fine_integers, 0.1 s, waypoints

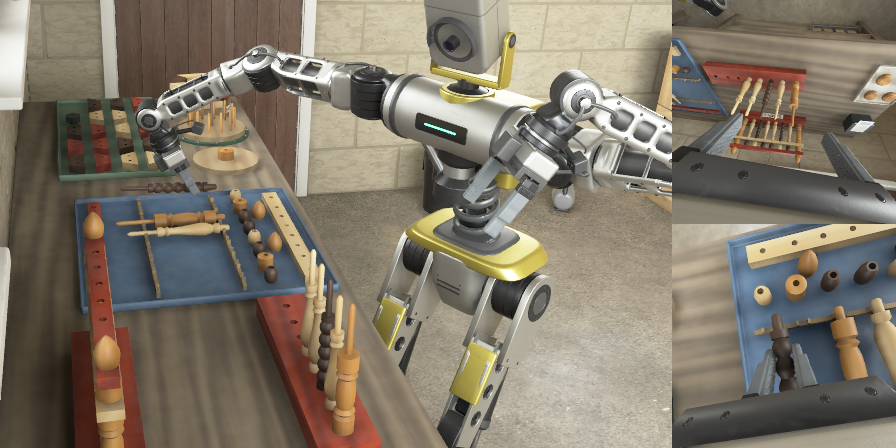R 174 -660 65, -40 24 -89, 48 88 2, 23. L 367 274 395, 41 -34 -85, 64 77 0, 110. Base. Camera 1392 913 918, -67 -61 -43, -69 72 6
17354,-65981,6457,-6590,-25930,-1871,2331,36733,27416,39499,8876,24477,-2513,11000,0,0,0

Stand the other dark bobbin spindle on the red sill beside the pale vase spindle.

21040,-61544,7911,-6001,-27255,-2011,0,36653,27492,39482,8883,24541,-2457,11000,58,-3,7
